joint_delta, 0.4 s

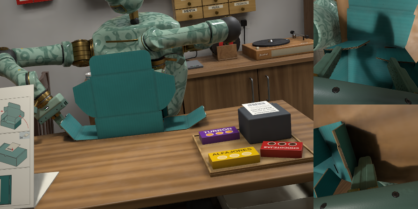R joints 126 68 -120 109 -80 69 12, 495 -268 862, 3 49 -87, -4 -87 -50, 0. L joints 116 22 -93 95 -111 114 115, 496 64 924, -12 2 -99, 98 -18 -12, 85. Torso joints 193. Base. Camera 1850 64 1300, -96 -1 -28, 2 99 -13

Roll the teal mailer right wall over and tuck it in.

R573456501551454509629501 L487504498503497489507501 B500500500
